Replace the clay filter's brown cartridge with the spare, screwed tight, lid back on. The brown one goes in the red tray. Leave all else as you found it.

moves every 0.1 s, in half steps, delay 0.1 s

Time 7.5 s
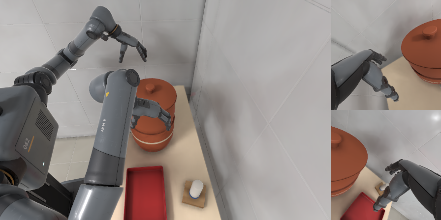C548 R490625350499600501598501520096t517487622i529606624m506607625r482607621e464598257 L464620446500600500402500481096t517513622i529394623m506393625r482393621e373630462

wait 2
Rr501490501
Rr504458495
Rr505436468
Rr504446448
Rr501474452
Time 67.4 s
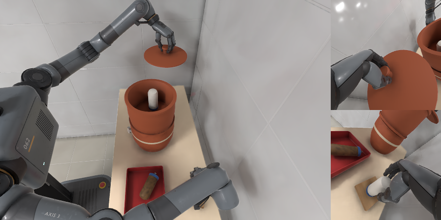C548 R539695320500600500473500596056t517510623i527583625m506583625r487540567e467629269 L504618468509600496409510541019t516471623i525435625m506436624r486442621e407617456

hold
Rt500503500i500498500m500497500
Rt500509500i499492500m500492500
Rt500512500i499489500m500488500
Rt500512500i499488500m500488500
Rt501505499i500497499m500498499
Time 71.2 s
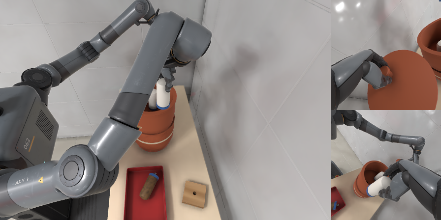C548 R498597374500600499451500587039t516519623i526576625m506575624r487542556e465585291 L505618468509600496409509541019t517471623i525435625m506436624r486442621e407617456

R443524571502494501500e496500529
R454544556501494498500
R473552532501496498500
R489546510502498501500
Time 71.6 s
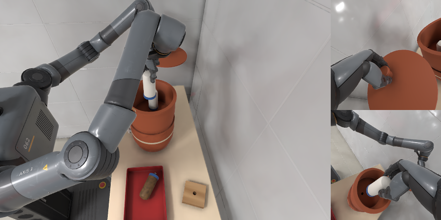C548 R487604389500600499448501585039t518520623i526576625m506575624r486543556e465587296 L504618468509600496409510541019t517471623i525435625m506436624r486442621e407617456

R496528500502498501500
R497510497
hold
hold
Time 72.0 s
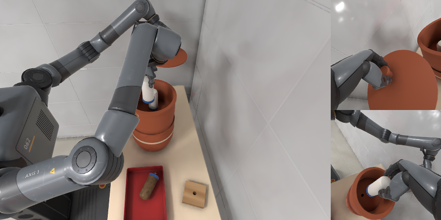C548 R486609389500600500447500585039t518520623i526576625m506575624r486543556e466589295 L505618468509600496409509541019t517471623i525435625m506436624r486442621e407617456

hold
hold
R499510497
R496528498
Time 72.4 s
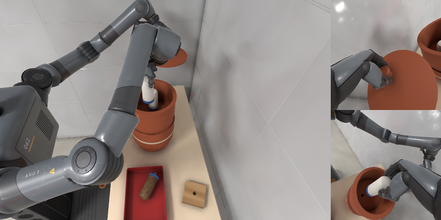C548 R486610389500600500447500585039t518520623i526576625m506575624r486543556e466590295 L505618468509600496409510541019t517471623i525435625m506436624r486442621e407617456

R496548498t504540485
R497562497e510526482
R499578497e510530482
R496584498499500497500
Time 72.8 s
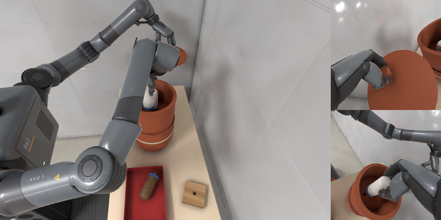C548 R486627390500600500447500585039t517520623i526576625m506575624r486543556e468596291 L505618468509600496409510541019t517471623i525435625m506436624r486442621e407617456

R496578498
R496564498
R498544499
R499530497
